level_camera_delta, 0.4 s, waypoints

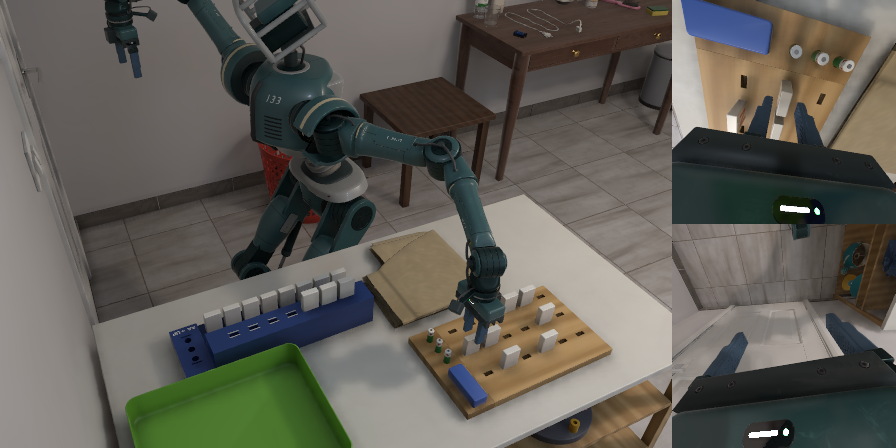R -575 724 1665, 0 100 0, 56 0 -83, 110. L 315 1056 973, 0 100 0, -45 0 89, 32. Base. Camera 1141, 0 61 79, 100 0 0

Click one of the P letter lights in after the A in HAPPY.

R500500500 L499535499500501500489 B500500500
